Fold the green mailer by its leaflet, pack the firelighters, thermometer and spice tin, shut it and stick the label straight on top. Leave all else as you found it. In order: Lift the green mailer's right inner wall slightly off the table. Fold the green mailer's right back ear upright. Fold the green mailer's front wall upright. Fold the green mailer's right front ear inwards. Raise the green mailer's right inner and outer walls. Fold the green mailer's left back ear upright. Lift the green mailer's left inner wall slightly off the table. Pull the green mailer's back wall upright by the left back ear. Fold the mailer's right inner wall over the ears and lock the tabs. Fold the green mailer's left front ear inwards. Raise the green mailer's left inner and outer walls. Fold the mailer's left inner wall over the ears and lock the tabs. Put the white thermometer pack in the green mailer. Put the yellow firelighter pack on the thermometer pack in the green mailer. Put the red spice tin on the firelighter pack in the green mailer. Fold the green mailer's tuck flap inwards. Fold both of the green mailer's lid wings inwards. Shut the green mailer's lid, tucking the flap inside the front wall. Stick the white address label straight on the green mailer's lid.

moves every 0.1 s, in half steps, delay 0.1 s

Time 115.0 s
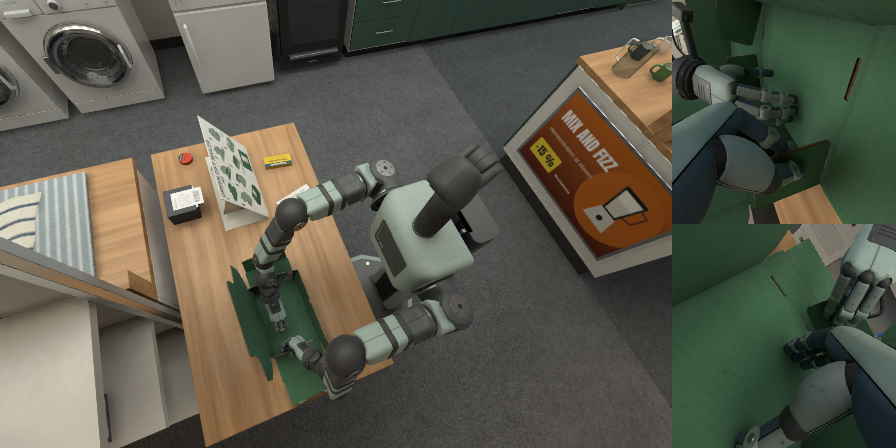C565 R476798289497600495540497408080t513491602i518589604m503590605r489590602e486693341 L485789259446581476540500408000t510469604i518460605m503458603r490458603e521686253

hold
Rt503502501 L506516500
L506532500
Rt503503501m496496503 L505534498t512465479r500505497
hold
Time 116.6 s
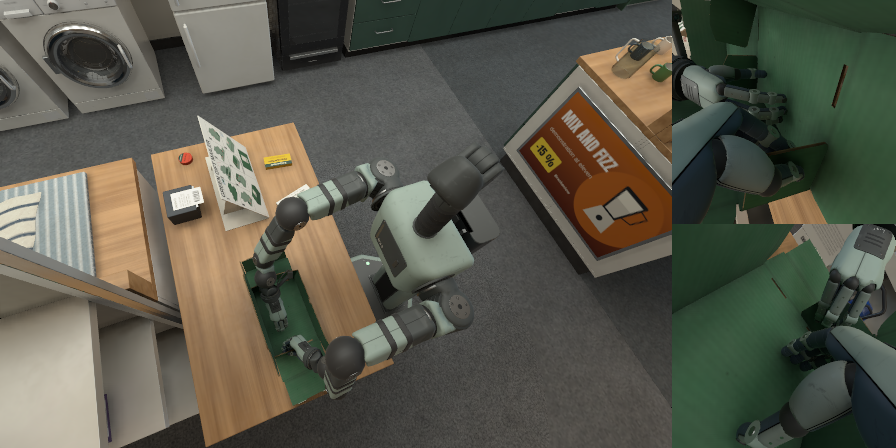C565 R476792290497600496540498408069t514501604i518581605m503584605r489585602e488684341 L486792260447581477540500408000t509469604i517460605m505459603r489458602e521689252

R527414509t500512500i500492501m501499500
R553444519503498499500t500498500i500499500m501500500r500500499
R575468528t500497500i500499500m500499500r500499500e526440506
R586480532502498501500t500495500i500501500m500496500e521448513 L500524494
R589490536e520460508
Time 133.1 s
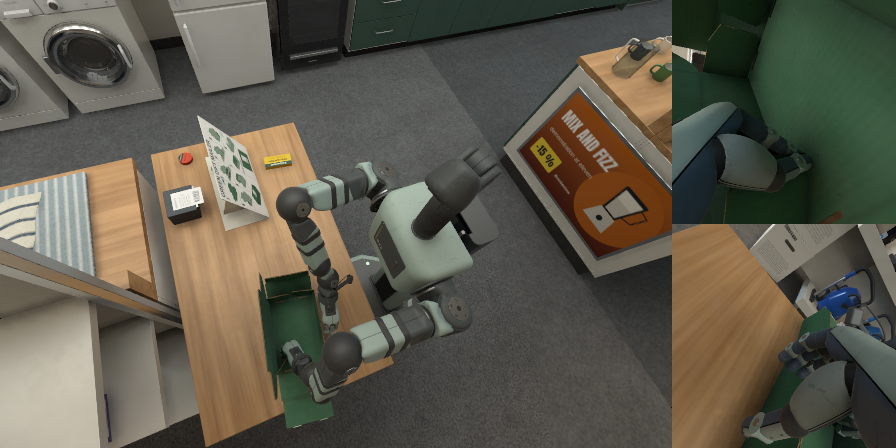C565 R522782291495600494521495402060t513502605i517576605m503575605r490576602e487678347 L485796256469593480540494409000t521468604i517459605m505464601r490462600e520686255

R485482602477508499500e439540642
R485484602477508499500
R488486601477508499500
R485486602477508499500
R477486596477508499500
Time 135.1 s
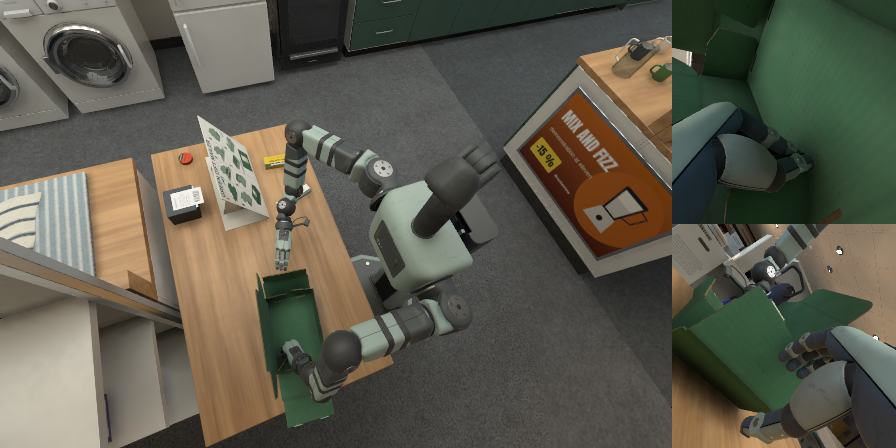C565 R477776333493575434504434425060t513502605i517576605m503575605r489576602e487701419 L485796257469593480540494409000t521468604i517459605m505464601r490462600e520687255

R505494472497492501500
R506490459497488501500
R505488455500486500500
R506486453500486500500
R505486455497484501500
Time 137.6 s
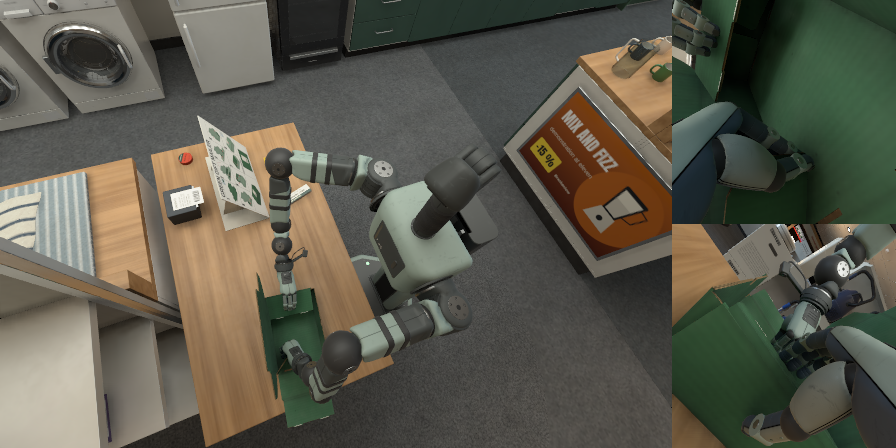C565 R485783302498590457526459413061t513503604i517577606m503576605r489576602e476696385 L485796257469593480540494409000t521468604i518459605m505464600r490462600e520687255

R499506502504500506500i501498500
R500508504508500507500
R500508506507500509500i500498500
R498510506509500510500
R499510504510502513500i500497500
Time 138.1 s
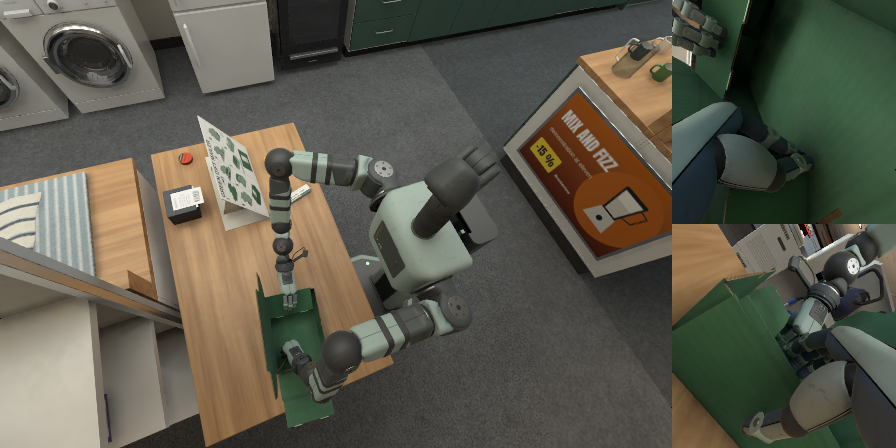C565 R484786303492592462528465411060t513503605i518577606m503576605r489576602e476694384 L485796257469593480540494409000t521468604i518460605m505464600r490462600e520687255

R497510501511502515500
R497510501510502517500
R496508499510504517500
R494506498512506518500
R494506498512504518500i499498500
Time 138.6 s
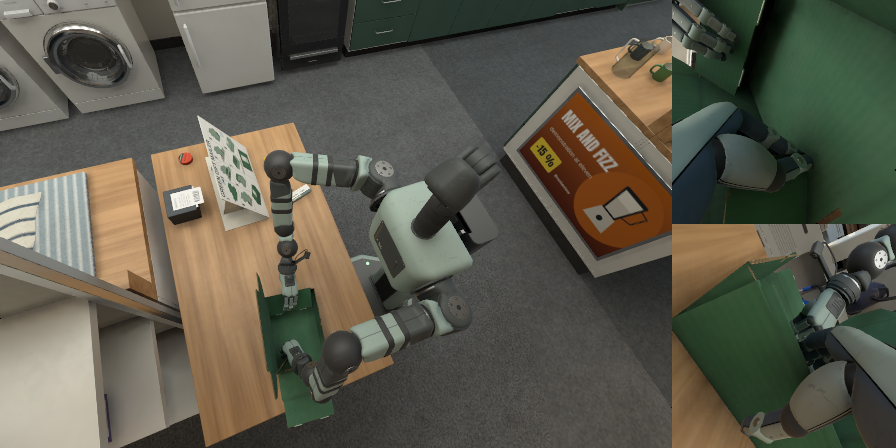C565 R483788303479593470530477407060t513503605i518576605m503576605r489576602e476692380 L485796257469593480540494409000t521468604i518460605m505464600r490462600e520687255

R496508499506502517500
R500512500501502520500
R501514503499502519500
R501512503499500513500
R501506503500500506500
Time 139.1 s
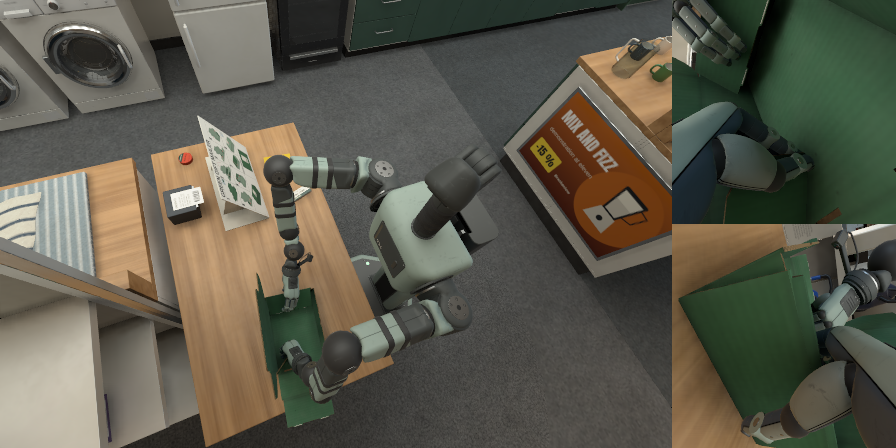C565 R482790303463589473531484406061t513503605i517577605m503576605r489576602e476693376 L485796257469593480540494409000t521468604i518460605m505464600r490462600e520687255

hold
hold
R501506503t500498500
R500508504t500502500i501498501m500496500r500496500
Rm500495500
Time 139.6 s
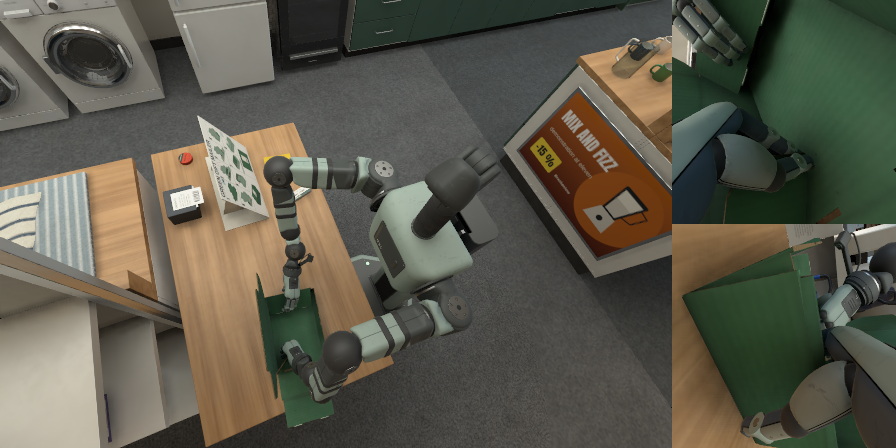C565 R482790303462588473531484406061t513503605i517578605m503575605r489576602e476694376 L485796257469593480540494409000t521468604i518460605m505464600r490462600e520687255

Ri501498501m500499500r500495500
Rt500503500i501499500m500501500r500495500 Lt496471485m499502499
Ri501500500r500495500
Rt500503500r500495500
Rt500503500r500499500 Li496526483m500499501
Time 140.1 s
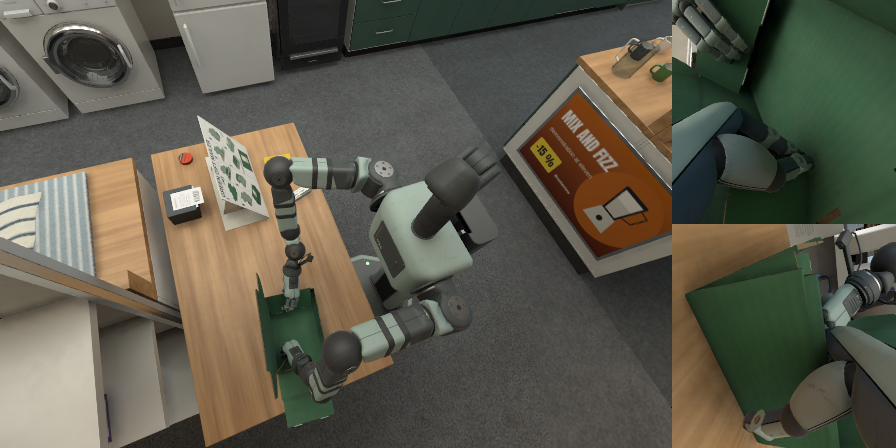C565 R481791303462588473531484406058t513507605i517580605m503576605r489569602e476694376 L485796257469593480540494409000t521468604i518460605m504465600r490462600e520687255

Rr500500499 Lm500498501
Rt500503500r500501500
Lm500501499
Rt499503500
Rt499503500 L502502501
hold
R500502504t500503500
R500502506
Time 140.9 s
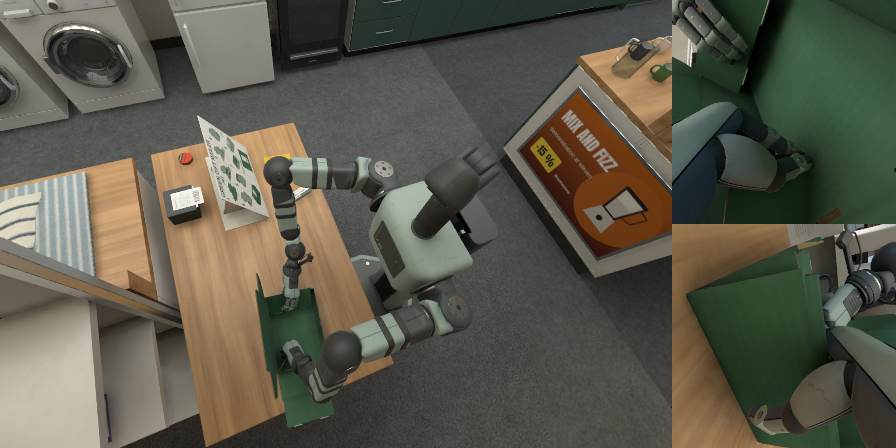C565 R481791303462588473531484406053t512512605i517581605m503576605r489570602e476694376 L485796257468593480540494409000t521468604i518460605m503464600r490462600e520687255

R499502508t500503500
R499502508t500503500m501500500
R501502509t500503500
R501502509t500504500
Rr500500499
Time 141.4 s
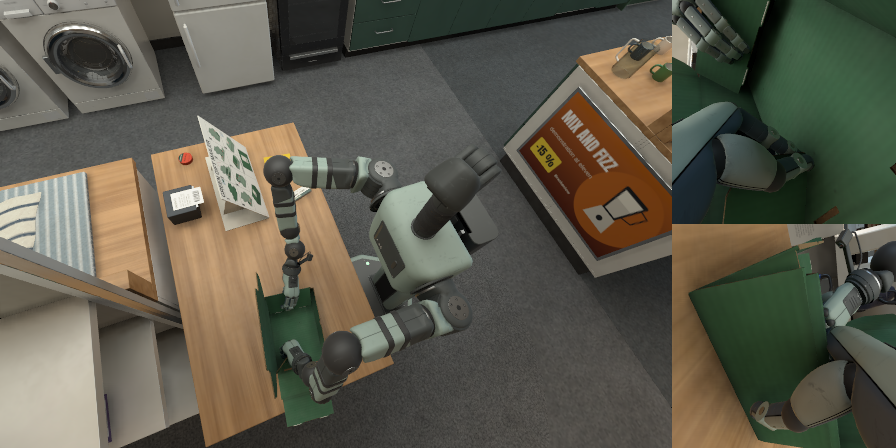C565 R481791304462588473531484406051t513516605i517582605m504578605r489571602e476694377 L485796257469593480540494409000t521468604i518460605m503464600r490462600e520687255

R502502505t500504500m499500500
Rt500504500
Rt500504500
Rt500504500i500497501m501500500r500499501
Rt500504500m501500500
Ri500497501r500499500
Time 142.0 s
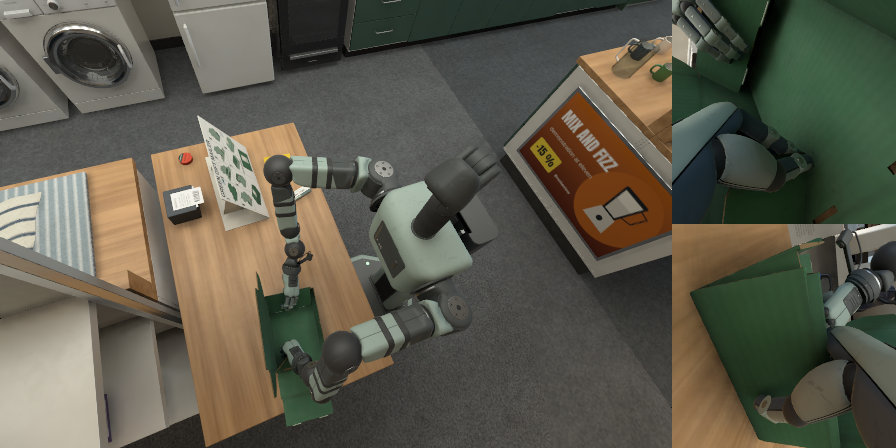C565 R481791305462588473531485406044t513523605i517582605m503579605r489572602e476694377 L485796257469593480540494409000t521468604i518460605m503464601r490462600e520687255

Rt500503499i501498500
R503502499t500505498i500494501m500497500r500502500
R503502497501500498500t502518493i500486502m500493500
R506500496t503529487i500478501m500489499
Rt504531485i500478500m500490499r501499500e499504502
Rm500491499r501496500
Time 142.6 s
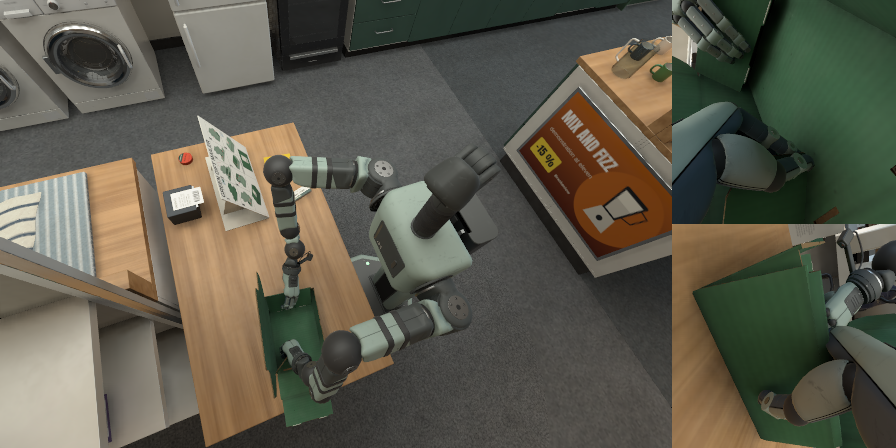C565 R481791305463589473531485406036t513528603i517579606m503575605r489574602e476694377 L485796257468593480540494409000t521468604i518460605m503464601r490462600e520687255

Ri500479499m500491499r500495500
Rr500499500
Rr500503500
hold
hold
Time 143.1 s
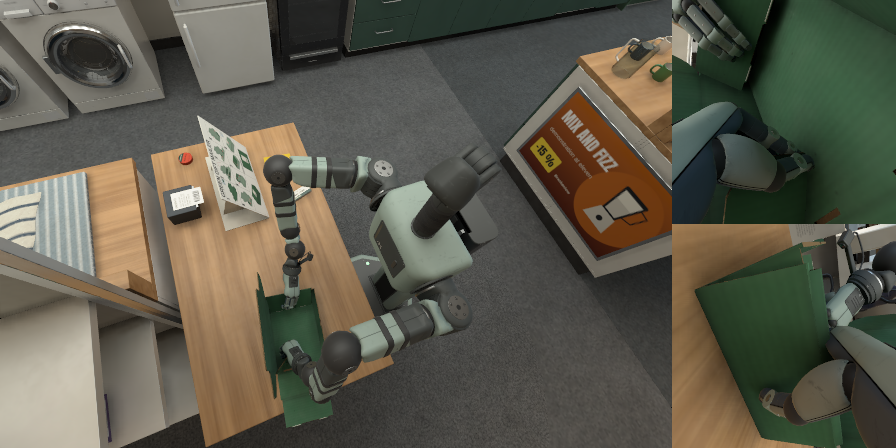C565 R481791304463589473531485406034t513529603i518578606m503574605r490572602e476694377 L485796257468593480540494409000t521468604i518460605m503464600r490462600e520687255

Rt503527487r500497500
Rr500495500
Rr500497500
Ri499480500r500503500
hold
hold
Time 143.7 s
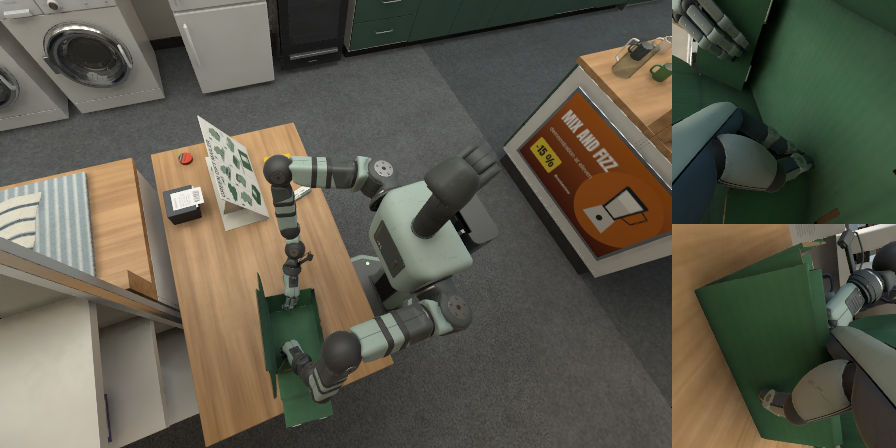C565 R481791304463589474531485406034t513529603i518578606m503574605r490572602e476694377 L485796257468593480540494409000t521468604i518460605m503464600r490462600e520687255

R501494496t502514495i500490501m500496500r500499500
R500490496497498501500t501500500i501500500m501500500r500498500
R499490497t500499500m500501500r500499500
Ri500501500
Rt499501499m500501500r500501500
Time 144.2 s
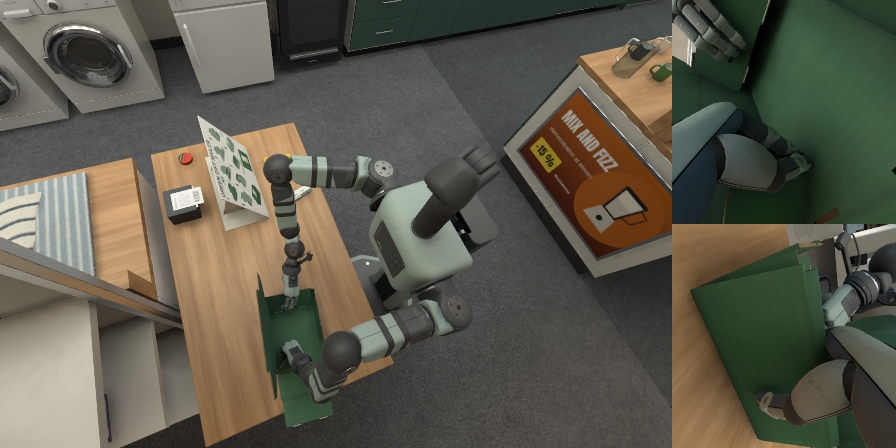C565 R481790304462588472532484407040t514525604i518580606m503575605r490572602e476694378 L485796257468593480540494409000t521468604i518460605m503464600r490462600e520687255

Ri499500500m500501500r500502500 Lt496472486i496527482
Rt499497499i500503500m500505500r500505500
Rt499487500i500508499m500509500r500508500
Rt499476500i500508498m500511500r500510500
Rt500476501i500506498m500509500r500509500
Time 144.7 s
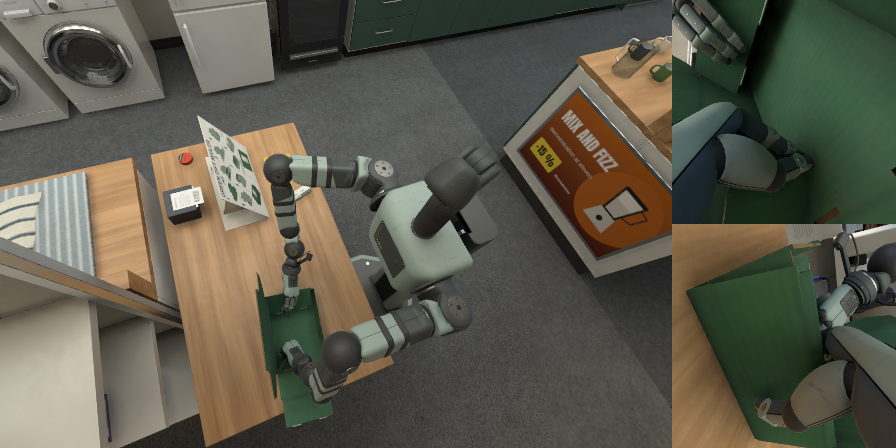C565 R481790304462588472532484407061t513513604i517589604m503585605r490580602e476694378 L485796257468593480540494409000t521468604i518460605m503464600r490462600e520687255

Rm500504500
R503500503t500504500i500496502m500496500r500496500
R502502505500502500500t500504500i500494502m500495500r500496500
R502502505502502501500t500504500m500495500r500496500
R502502505t500503500m500495500r500496500
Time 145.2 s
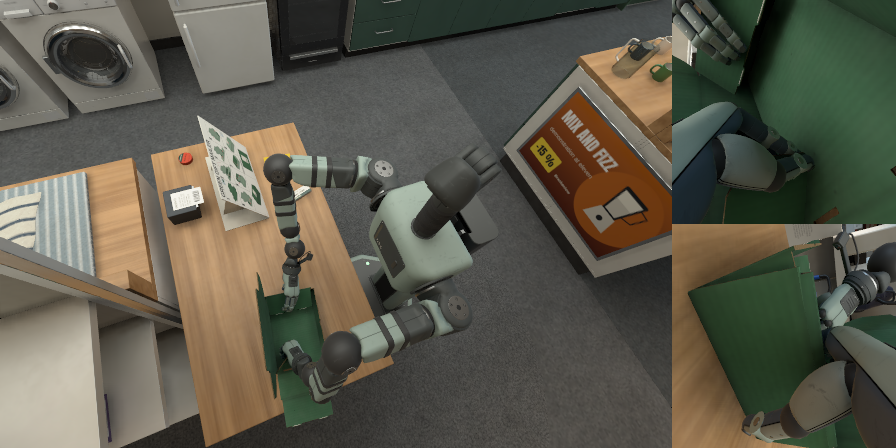C565 R481790304462588473531484406070t513504605i517589604m503585605r490581602e476694378 L485796257469593480540494409000t521468604i518460605m503464600r490462600e520687255

Rt500505500m500495500
Rm500501500r500496500
Rt500505500m500501500r500496500
Rt500504500r500496500
Rt500504500r500500499
Rt500503500r500501500
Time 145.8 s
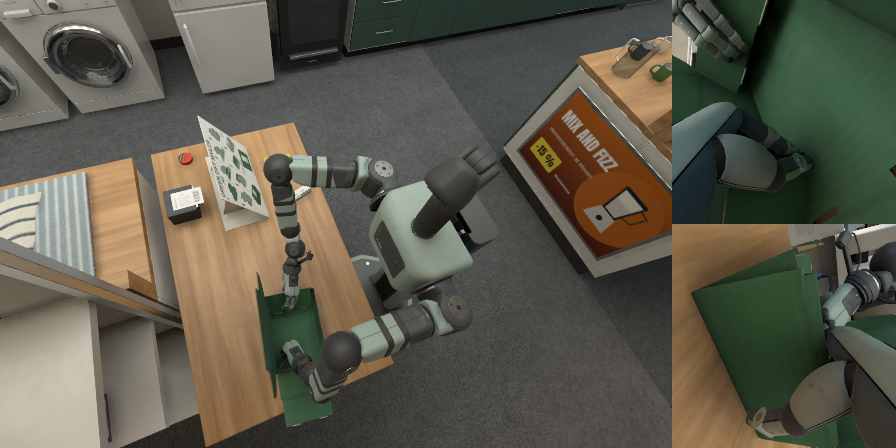C565 R481790305462589473531485406062t513511605i517588604m503584605r490576602e476694378 L485796257469593480540494409000t521468604i518460605m503464600r490462600e520687255

Rt500503500
R502500501
Rt500502500
Rt500502500
hold
Rt500502500
Rt500502500
R502500501
Rt500502500
Rt500502500
hold
Rt500502500
Rt500502500
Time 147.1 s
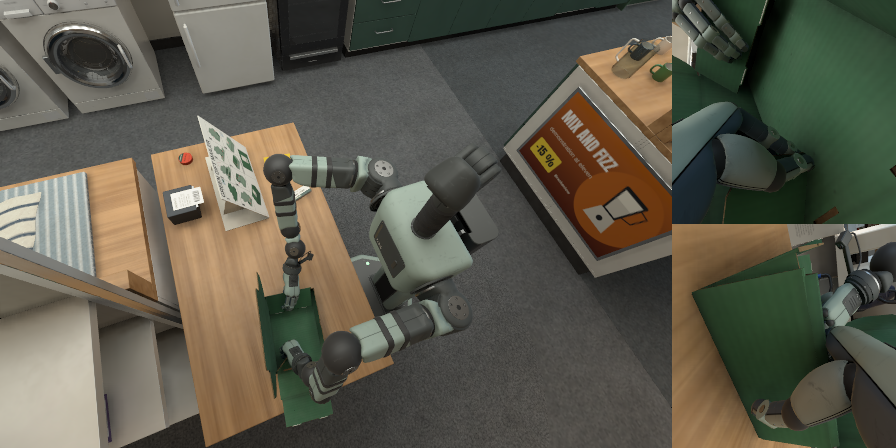C565 R481790305462588473531485406054t513519605i517588604m503584605r490577602e476694378 L485796257469593480540494409000t521468604i518460605m503464600r490462600e520687255

Rt500502500
R502500501t500502500
Rt500502500
Rt500503500
hold
Rt499503500
Rt499503500
hold
Rt500502500
Rt500502500
hold
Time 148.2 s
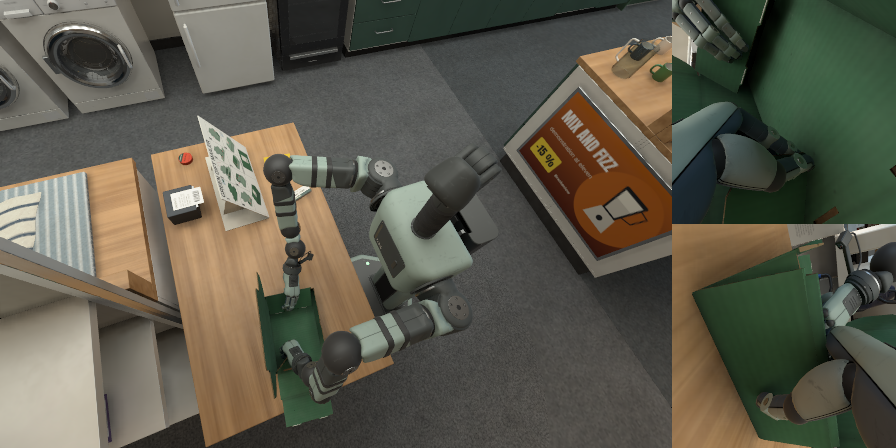C565 R481791305462588473531485406047t512526605i517588604m503584605r490577602e476694378 L485796257469593480540494409000t521468604i518460605m503464600r490462600e520687255

R502500501t500503500
Rt501508497i500492502m500497500r500501500
R501502496t502520491i500483503m500493500
R500502494t504530484i500477503m500489500r500499500
R501498492i500480501r500497500
R503496493498500499500t503524487m500494500r500495500
